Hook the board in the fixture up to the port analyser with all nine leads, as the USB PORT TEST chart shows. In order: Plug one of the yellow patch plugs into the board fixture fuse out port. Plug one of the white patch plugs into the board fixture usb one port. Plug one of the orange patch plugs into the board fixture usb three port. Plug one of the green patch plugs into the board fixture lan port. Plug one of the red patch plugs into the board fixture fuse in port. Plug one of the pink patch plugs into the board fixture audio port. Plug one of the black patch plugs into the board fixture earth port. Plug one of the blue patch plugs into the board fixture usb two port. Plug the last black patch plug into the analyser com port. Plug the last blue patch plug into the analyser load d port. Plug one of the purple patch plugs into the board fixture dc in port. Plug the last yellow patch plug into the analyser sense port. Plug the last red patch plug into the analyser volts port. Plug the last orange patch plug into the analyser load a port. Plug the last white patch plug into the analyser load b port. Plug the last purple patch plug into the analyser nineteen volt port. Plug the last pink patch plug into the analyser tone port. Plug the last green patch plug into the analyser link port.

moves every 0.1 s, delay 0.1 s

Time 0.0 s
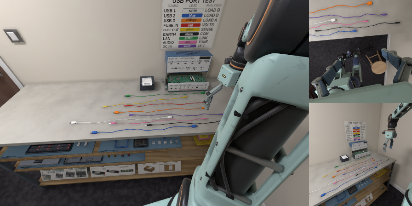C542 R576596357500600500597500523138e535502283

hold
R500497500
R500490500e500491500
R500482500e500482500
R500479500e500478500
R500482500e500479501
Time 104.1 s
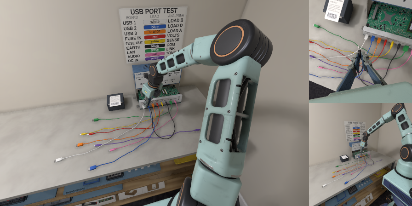C542 R495634410479595524575500566008e548526327

R531486552500521499500
R530486553500521499500
R528490553501520499500
R525495552502518499500
R516506544501513500500
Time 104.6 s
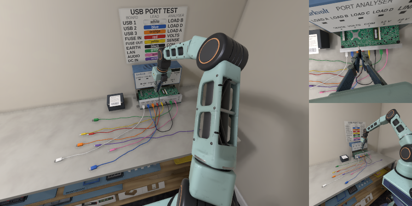C542 R510627435488595528593501536008e543534336

R507514532501508500500
R501515520
R498510511
R497505507
R498502505
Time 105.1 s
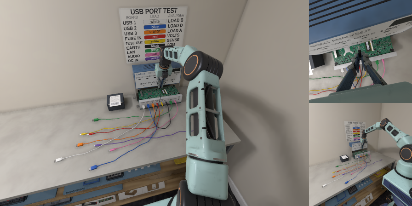C542 R515632451493595531597500523008e539547345

R499500504
R499500502
R499501501
hold
hold
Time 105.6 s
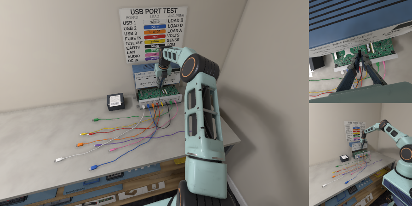C542 R514632453493595531597500523008e537550347

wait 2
R500499502
R500499503
R499499505
R499499507
R498499509
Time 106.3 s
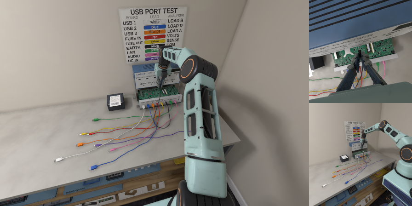C542 R514632453493595529597500523008e537551348

R498500511
R497500514
R496500516
R499502502500500500500
R500502500501500500500
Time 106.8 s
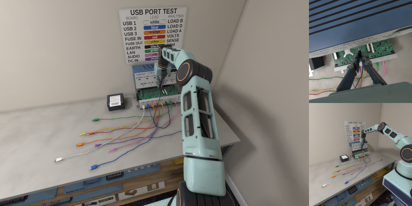C542 R514632454493596527597500523009e535555350

hold
hold
hold
hold
R500499499502500501500
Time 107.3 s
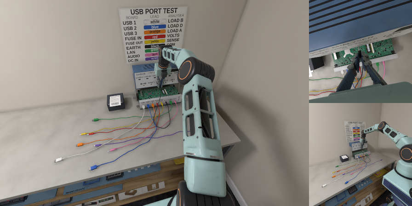C542 R514633453493596528597500523008e536553349

R500498497503500501500
R500498497502500500500
hold
hold
hold
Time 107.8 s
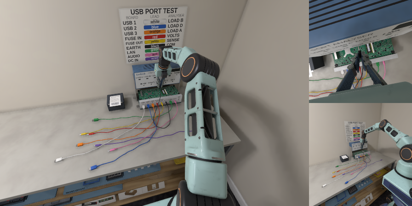C542 R514632452493595531597500523008e537549347

hold
R500499500
R501499501
R500499503
R499500505
R498500506
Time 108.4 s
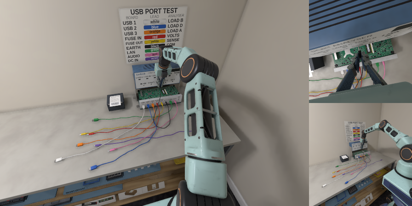C542 R514632453493595531597500523008e537550347

R499500506
R499500506
R499500507
R498500509502500500500
R498499508
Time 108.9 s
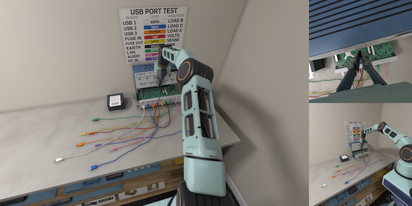C542 R514632456493595530597500523008e535554349

R498499510503500501500
R498499511
R498499511
hold
hold
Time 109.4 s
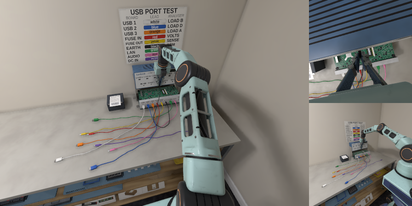C542 R513632457493595530597500523008e534557351

R500500502502500500500
R501500498501500500500
hold
hold
R501500498499500500510
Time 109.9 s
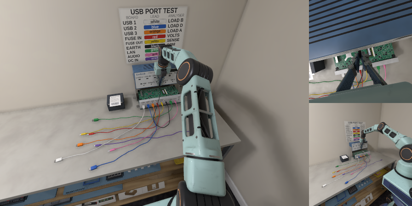C542 R514632457492595531597500523008e535554349

R501500498499500500509
hold
hold
R499498499
R499487494
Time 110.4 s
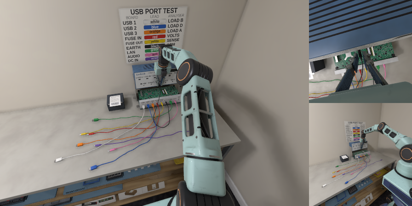C542 R514632456492595531597500523018e535555349

R496476485500497500500
R486477469501491500500
R475489455500485500532
R469502449500481500500
R467510449499480500500e512475479
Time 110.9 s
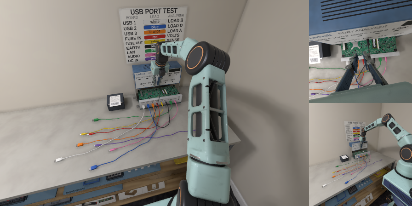C542 R504624439487594530591499542029e540535337

R466513449499480500500
R465513450499479501500
R465513449499479501500
R467513450499480500500
R465513449499480500500
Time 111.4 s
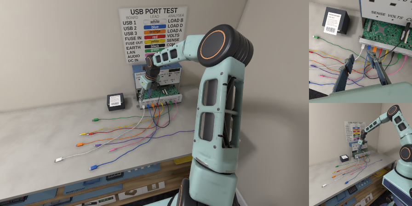C542 R487631414477595524571499570050e543527330

R466513449499480501500
R467514450499480501500
R467513450500480501500
R465513449500480500500e498501501
R465513448499479500500e496503504
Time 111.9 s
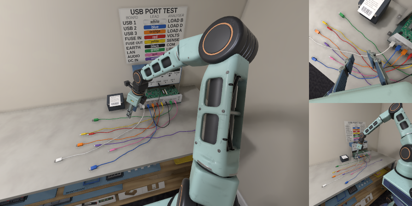C542 R468638386470594514540499592050e541523326

R467513450499480501500
R467513449499480501500
R466513449499480500500
R467513450499480500500
R466514449500479501500
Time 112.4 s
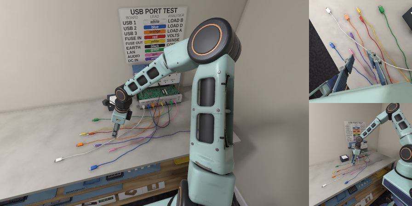C542 R449645359467594501503500600050e535524328

R467514449500480501500
R468515450499481500500
R469519451499483500500
R475523461500488501500
R482523471500492501500
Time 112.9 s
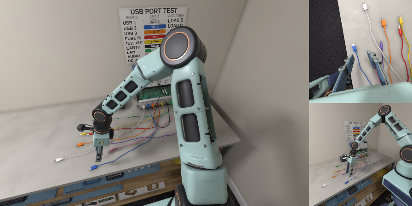C542 R432655332468594490469500595050e520529332

R489519482
R493513491
R497508496500500500500
R499504498
hold
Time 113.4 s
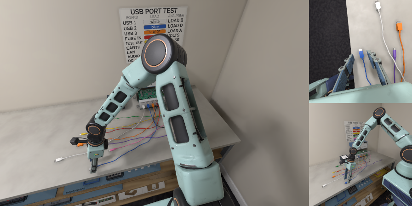C542 R427663325469594488464500593050e509533334

R500500500
hold
hold
R500500500500500500475
R499502501500499500500
R498504502
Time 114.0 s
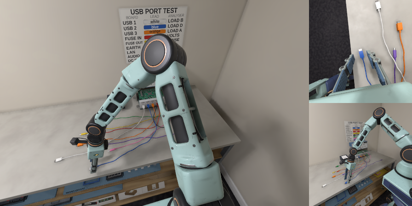C542 R427663325469594488464500593043e508533334

R499505502499499501500
R500505500
R500505500500500500500
R500506500
R500506500
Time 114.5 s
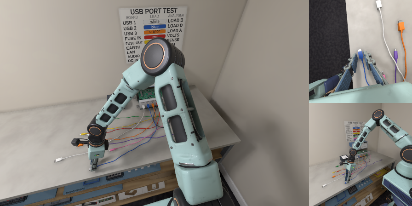C542 R426666326468594487463500593025e508535335

R500506500
R500505500
R500506500
R500506500
R500500500
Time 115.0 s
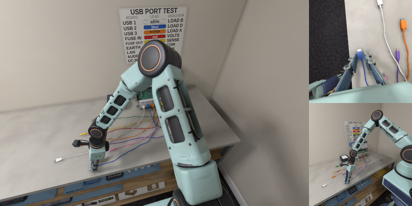C542 R426668326468594487463500593024e506537336

hold
hold
hold
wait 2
R500500500500500500475
hold
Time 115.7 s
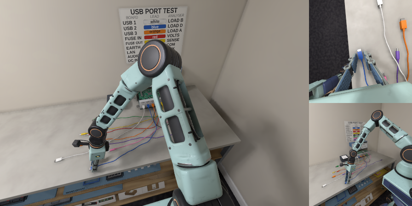C542 R426668326468594487463500593025e506536336

R500501500
hold
hold
hold
hold
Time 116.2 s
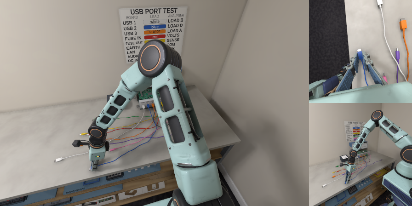C542 R426668326468594487463500593014e506536336

hold
R501485501
R503469504500501500500
R512459516500506500500
R522460528499511500500
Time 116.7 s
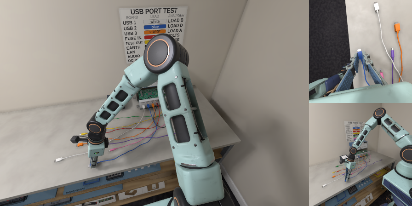C542 R427659327468594488465500593014e510533334

R530468538499515500500
R534477545500518500500
R535482547500518500500
R536483549500519500500
R537483548500519500500
